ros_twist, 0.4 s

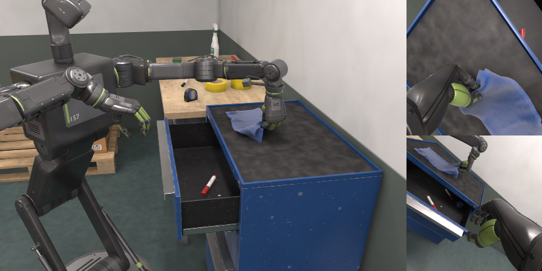R 333 -3 1119, 14 18 -97, 65 72 23, 25, tips 15 27 124, 21 67 125, 4 67 125, -12 67 121, -28 70 109. L 519 474 1024, -45 48 -75, -57 49 66, 2, tips 15 -34 125, 21 -52 126, 6 -51 126, -12 -47 121, -28 -48 109. Camera 1060 -658 1560, -53 73 -43, 81 59 0

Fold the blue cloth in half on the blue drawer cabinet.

right_twist: {linear: {x: -0.002, y: 0.002, z: 0.001}, angular: {x: 0.00, y: 0.00, z: 0.00}}
right_gripper: {position: 0.025}
right_thumb: {thumb_x: 0.000, thumb_y: 0.000, thumb_z: 0.000}
right_index: {index_x: 0.000, index_y: 0.000, index_z: 0.000}
right_middle: {middle_x: 0.000, middle_y: 0.000, middle_z: 0.000}
right_ring: {ring_x: 0.000, ring_y: 0.000, ring_z: 0.000}
right_little: {little_x: 0.000, little_y: 0.000, little_z: 0.000}
left_twist: {linear: {x: 0.010, y: 0.003, z: -0.068}, angular: {x: 0.26, y: 0.17, z: 0.03}}
left_gripper: {position: 0.000}
left_thumb: {thumb_x: 0.000, thumb_y: 0.000, thumb_z: 0.000}
left_index: {index_x: 0.000, index_y: 0.000, index_z: 0.000}
left_middle: {middle_x: 0.000, middle_y: 0.000, middle_z: 0.000}
left_ring: {ring_x: 0.000, ring_y: 0.000, ring_z: 0.000}
left_little: {little_x: 0.000, little_y: 0.000, little_z: 0.000}
